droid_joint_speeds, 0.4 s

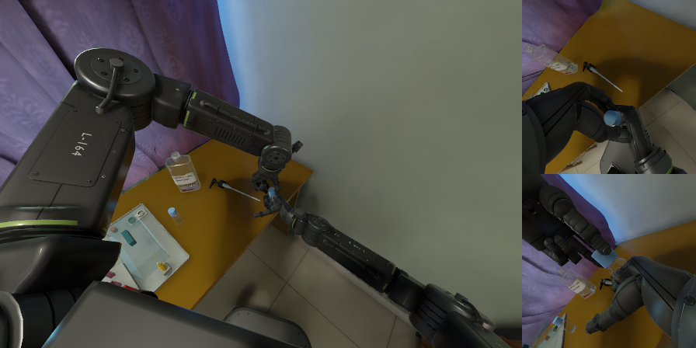R joints 33 25 -72 90 -23 3 151, 455 115 868, -19 97 -11, 98 19 -7, 28, tips 13 -12 102, 15 28 53, 4 31 58, -8 26 50, -20 32 47. L joints 107 23 -123 105 91 -71 142, 471 72 924, -18 -38 -91, -41 -81 42, 29, tips 12 -18 104, 20 -60 105, 5 -60 105, -9 -34 55, -18 -33 50. Torso joints 730. Base. Head 14 49. Camera 130 19 1397, 64 16 -75, 25 -97 0

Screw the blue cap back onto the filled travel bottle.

[0.00, 0.00, 0.00, 0.00, 0.00, 0.00, 0.00, 0.62, 0.000, 0.000, 0.000, 0.000, 0.000, 0.000, 0.000, 0.000, 0.000, 0.000, 0.000, 0.000, 0.000, 0.000, 0.000, 0.02, -0.03, -0.03, -0.01, 0.04, 0.02, 0.05, 0.64, 0.000, 0.000, 0.000, 0.000, 0.000, 0.000, 0.000, 0.000, 0.000, 0.000, 0.000, 0.000, 0.000, 0.000, 0.000, 0.000, 0.000, 0.000, 0.000, 0.00, 0.00]
